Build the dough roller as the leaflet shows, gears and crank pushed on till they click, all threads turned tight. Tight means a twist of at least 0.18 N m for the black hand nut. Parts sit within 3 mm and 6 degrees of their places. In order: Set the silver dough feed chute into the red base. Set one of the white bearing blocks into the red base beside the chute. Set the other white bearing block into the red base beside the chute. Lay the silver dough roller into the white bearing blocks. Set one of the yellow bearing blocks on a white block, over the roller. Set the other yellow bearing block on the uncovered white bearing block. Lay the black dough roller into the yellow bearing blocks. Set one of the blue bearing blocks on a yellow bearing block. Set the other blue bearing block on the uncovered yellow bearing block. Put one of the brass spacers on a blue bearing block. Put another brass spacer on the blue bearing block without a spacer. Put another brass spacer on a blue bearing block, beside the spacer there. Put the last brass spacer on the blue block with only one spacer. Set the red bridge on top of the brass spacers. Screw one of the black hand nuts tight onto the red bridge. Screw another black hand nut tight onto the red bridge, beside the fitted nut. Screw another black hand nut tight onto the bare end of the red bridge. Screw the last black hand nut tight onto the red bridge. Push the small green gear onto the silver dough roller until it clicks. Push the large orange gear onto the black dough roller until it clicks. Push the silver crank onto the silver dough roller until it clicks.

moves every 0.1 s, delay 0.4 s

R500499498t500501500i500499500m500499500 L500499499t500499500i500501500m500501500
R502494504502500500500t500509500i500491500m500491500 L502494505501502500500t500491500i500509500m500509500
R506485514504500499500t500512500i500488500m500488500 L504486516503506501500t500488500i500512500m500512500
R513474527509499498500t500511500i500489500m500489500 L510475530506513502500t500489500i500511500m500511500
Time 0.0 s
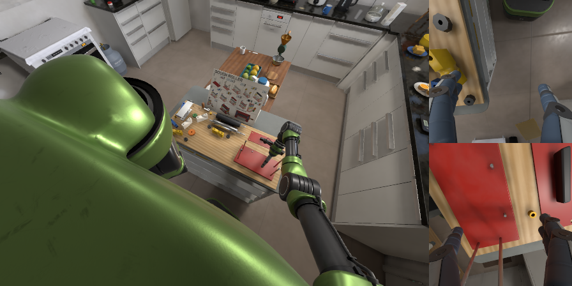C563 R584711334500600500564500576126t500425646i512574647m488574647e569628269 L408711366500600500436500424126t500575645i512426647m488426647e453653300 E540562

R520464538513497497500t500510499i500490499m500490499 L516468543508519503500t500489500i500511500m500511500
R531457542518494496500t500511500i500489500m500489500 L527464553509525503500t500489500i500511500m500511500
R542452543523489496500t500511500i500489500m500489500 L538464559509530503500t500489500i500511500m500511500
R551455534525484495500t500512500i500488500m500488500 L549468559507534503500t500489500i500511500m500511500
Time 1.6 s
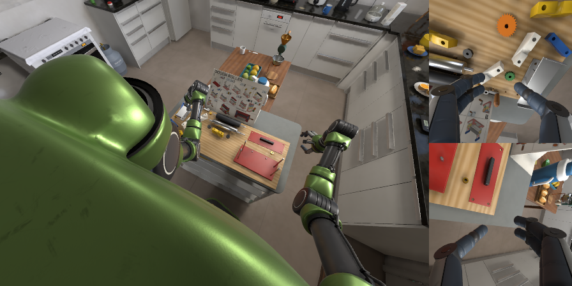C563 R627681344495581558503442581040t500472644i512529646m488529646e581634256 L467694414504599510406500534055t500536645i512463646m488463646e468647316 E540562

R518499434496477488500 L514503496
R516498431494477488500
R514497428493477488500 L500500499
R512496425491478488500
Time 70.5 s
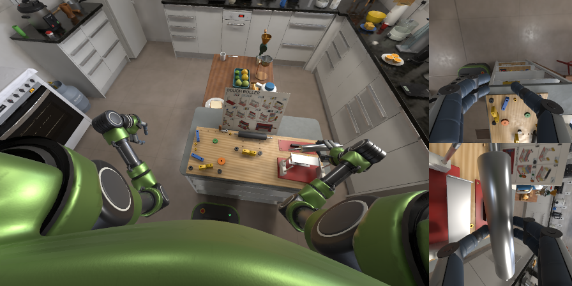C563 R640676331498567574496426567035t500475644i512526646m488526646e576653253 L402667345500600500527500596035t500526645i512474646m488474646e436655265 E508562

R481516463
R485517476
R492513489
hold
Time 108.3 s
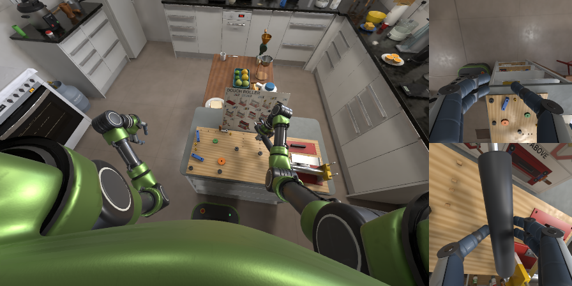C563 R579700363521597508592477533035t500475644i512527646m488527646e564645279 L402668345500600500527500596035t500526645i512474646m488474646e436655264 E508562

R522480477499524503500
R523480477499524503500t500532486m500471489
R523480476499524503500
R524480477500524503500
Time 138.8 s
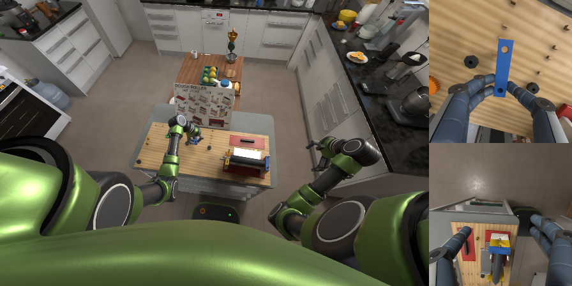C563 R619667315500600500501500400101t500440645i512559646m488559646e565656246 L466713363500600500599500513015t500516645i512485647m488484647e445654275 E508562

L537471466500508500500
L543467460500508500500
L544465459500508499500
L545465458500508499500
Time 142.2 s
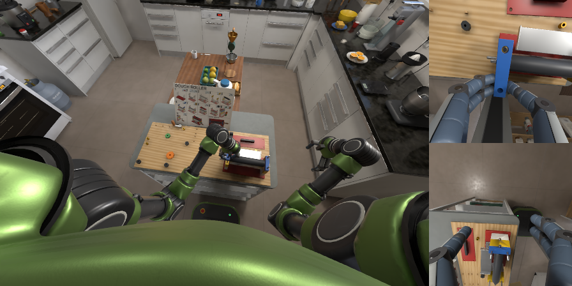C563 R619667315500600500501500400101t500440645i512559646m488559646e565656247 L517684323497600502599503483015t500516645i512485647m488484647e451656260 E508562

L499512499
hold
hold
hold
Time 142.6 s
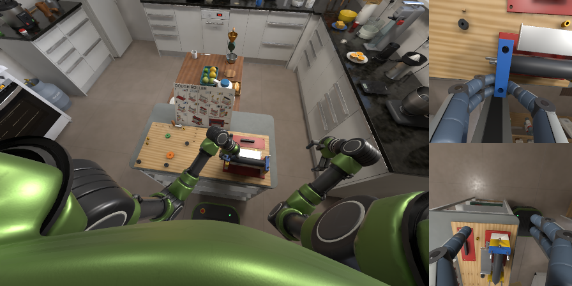C563 R619667315500600500501500400101t500440645i512559646m488559646e565656247 L517688323497600502599503483015t500517646i512485647m488485646e451656259 E508562

L499508499
L499517499
L499521499
L499517499
L499512499t500489496m500508497
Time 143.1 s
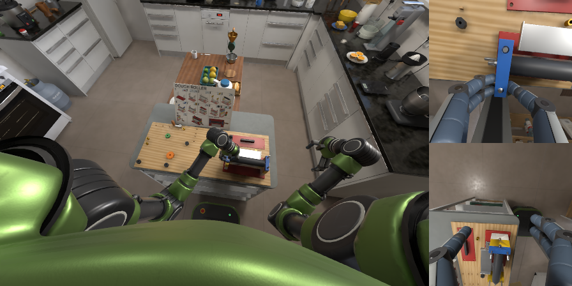C563 R619667315500600500501500400101t500440645i512559646m488559646e565656247 L517690323497600502598503483015t500517646i512485647m488485646e450656259 E508562

L499510499
hold
hold
hold
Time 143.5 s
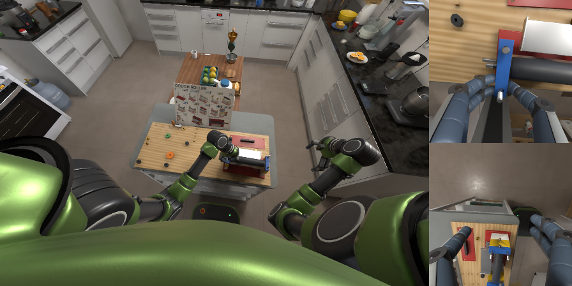C563 R619667315500600500501500400101t500440645i512559646m488559646e565656247 L517696323497600502598503483015t500517646i512485647m488485646e449656258 E508562

R491506505t500505500i500495500m500495500 Lt500492497i500508497m500507498
R483514512500498500500t500512500i500487500m500488500 Lt500497499i500503499m500502499
R471525521500488500500t500512500i500487500m500488500 Lt500501500i500499500m500499500
R464532528500476500500t500512500i500487500m500488500 L499499499t500502500i500498500m500498500
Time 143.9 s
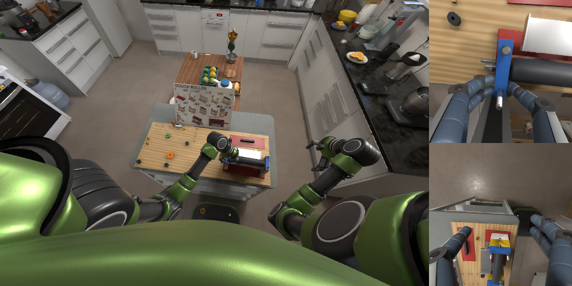C563 R619667315500600500501500400101t500440645i512559646m488559646e565656247 L517698323498600502599503483015t500517645i512485647m488484646e449657257 E508562

R458537532500467500500t500512500i500487500m500488500 L499493500t500504500i500497500m500497500
R456539534501464500500t500512500i500487500m500488500 L498485502t500504500i500496500m500496500
R455539534501464500500t500512500i500488500m500488500 L494475513500499500500t500507500i500493500m500494500
R455539534501464500500t500512500i500488500m500488500 L488470523500496500500t500505500
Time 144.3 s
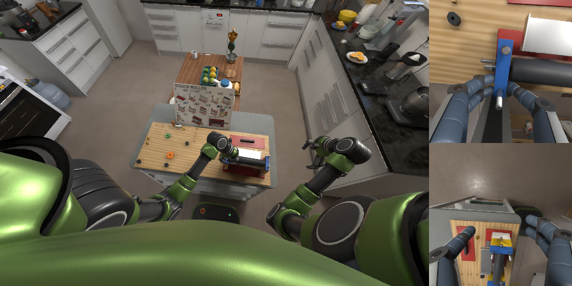C563 R615671318500600500504500400082t500450645i512548646m488549646e563656246 L517698324498600502599503483017t500517645i512483647m488483646e449657257 E508562

R455539534501465500500t500512500i500488500m500488500 L473469530500487500500
R455539534501464500500t500501500i500499500m500499500 L459472530500476500500
R455539534501464501500t500505499i500497500m500496500 L446476526500471500500
R455538533500463501500t500502500i500500501m500498500 L440479522500470499500
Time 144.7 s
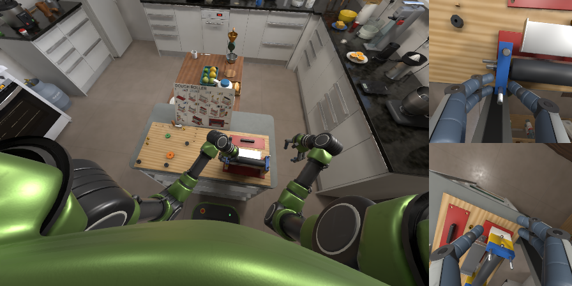C563 R600685330500600499543499410054t500464645i512534646m488536647e561656247 L516695324497600502599503483026t500522645i512479647m488479646e450656258 E508562

R456537532500468501500t500506499i500496499m500496499 L437482518500473499500
R460535530501475500500t500502500i500497500m500497500 L436484515500474500500
R471532522501485500500t500502500m500498500 L436486513500476500500
R482526513t500505499i500495499m500495499 L436486511500477500500
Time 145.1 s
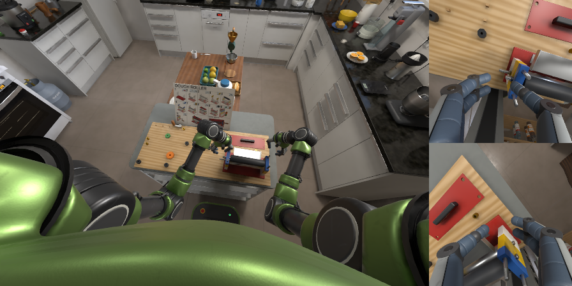C563 R585698342501600500577499436038t500472645i512527646m488528647e562655253 L505685335497600501600503505032t500525645i512475647m488476647e450656261 E508562

R492516505t500501500i500499500m500499500 L435487509500478500500
Rt500504499i500496499m500496499 L435488508500479501500
Rt500498501i500501501m500500501 L434489507500479501500
L434490506500480501500
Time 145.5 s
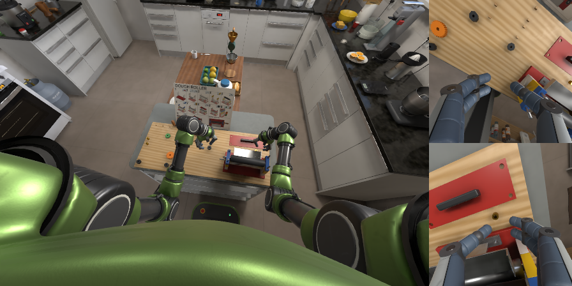C563 R572711352501600500593499464030t500476645i512523646m488524646e563652263 L484679341499600500593501536033t500525645i512475647m488476647e447657257 E508562

L434490504500480500500
Ri500501500 L434490503500480500500
L434491502500479500500
L433491501500479501500
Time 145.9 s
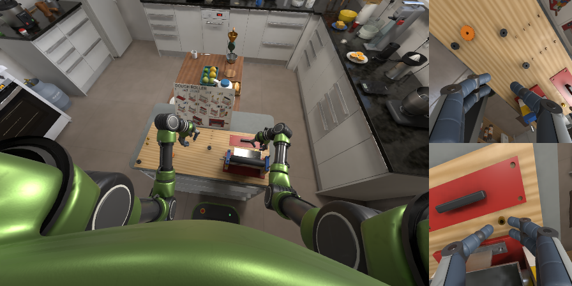C563 R570715354500600500594500465024t500479644i512520646m488521646e562652265 L461675344499600500581501559033t500525645i512475647m488476647e445657256 E508562

L433492498500479501500
L434492497501479501500
L436493495501479500500
L440493494500479500500
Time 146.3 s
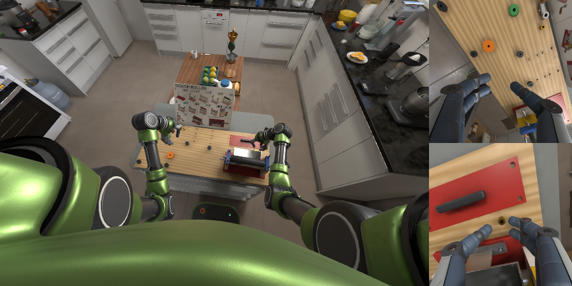C563 R570715354500600500594500465028t500477645i512522647m488522647e562652265 L439672346500600499564500576033t500525645i512475647m488476647e443657258 E508562

L451494493500483500500
L464496494500487501500
L480497496500492501500
hold
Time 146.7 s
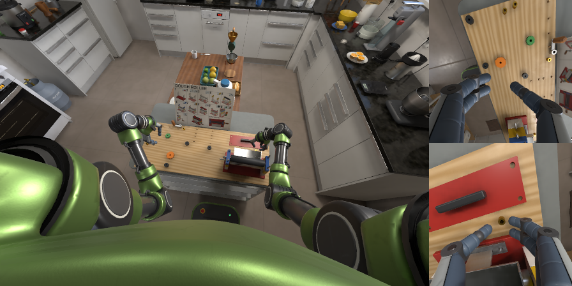C563 R570715354500600500594500465028t500477645i512522647m488522647e563652265 L416669345501600500543500590033t500525645i512475647m488476647e440656261 E508562

L499499498
hold
hold
hold
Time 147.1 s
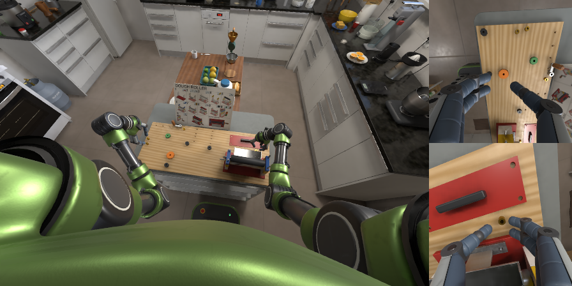C563 R570715354500600500594500465028t500477645i512522647m488522647e563652265 L402668344501600500527500596033t500525645i512475647m488476647e437656263 E508562

hold
L501499499
hold
hold
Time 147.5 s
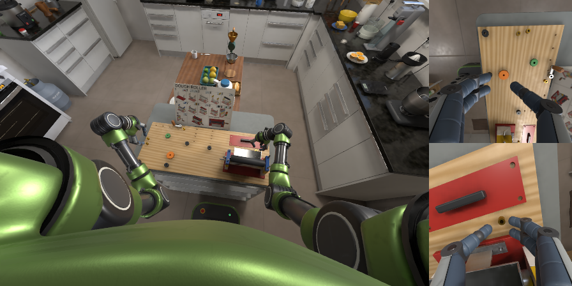C563 R570715354500600500594500465028t500477645i512522647m488522647e563652265 L402668343500600500526500597033t500525645i512475647m488476647e437656263 E508562

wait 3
R501511498
R502523497500500501500
R502530497
R501528498
R501518499
R500509499
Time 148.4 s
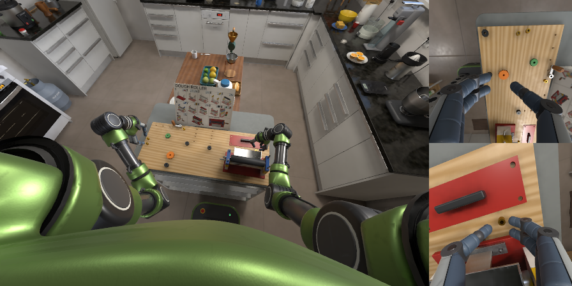C563 R570717354500600500594500465028t500477645i512522647m488522647e563652265 L402668344500600500526500597033t500525645i512475647m488476647e437656263 E508562

hold
hold
hold
Rt500505501m500496501
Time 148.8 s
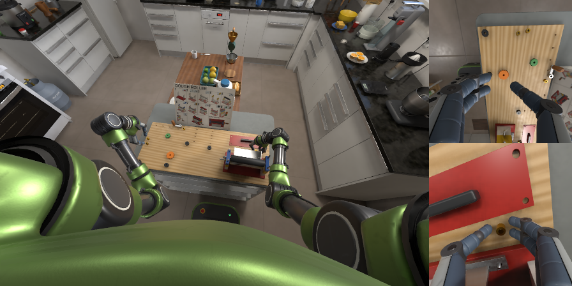C563 R571726353499600500594500465028t500477645i512522647m488522647e563651266 L402668344500600500526500597033t500525645i512475647m488476647e437656263 E508562

hold
Rt500505501
Rt500507499m500496500
R500500499m500496500
Rm500495500
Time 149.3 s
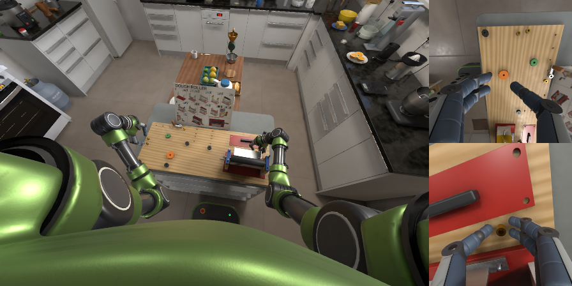C563 R571726353500600500594500465025t500479646i512522647m488521647e563651266 L402668344500600500526500597033t500525645i512475647m488476647e437656263 E508562

hold
hold
hold
R499500499
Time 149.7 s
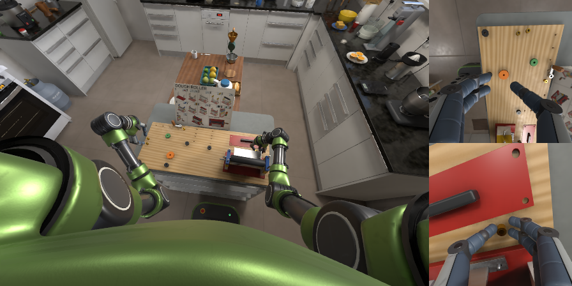C563 R571726353500600500594500465018t500486646i512522647m488520648e563651266 L402668344500600500526500597033t500525645i512475647m488476647e437656264 E508562

R499499499
hold
hold
Rm500497500 L501499498
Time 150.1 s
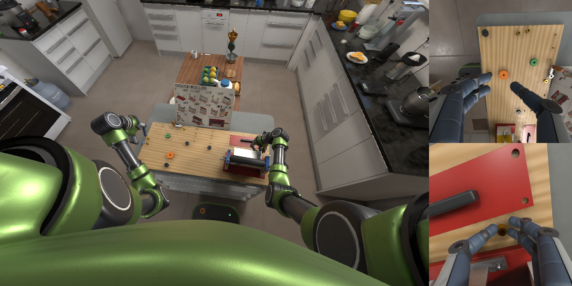C563 R571726353500600500594500465016t500487645i512522647m488519649e563651266 L402668344500600500526500597033t500525645i512475647m488476647e437656264 E508562

Rt500501500
R501499499t500502500m500497500
hold
Rt500503500m500497499
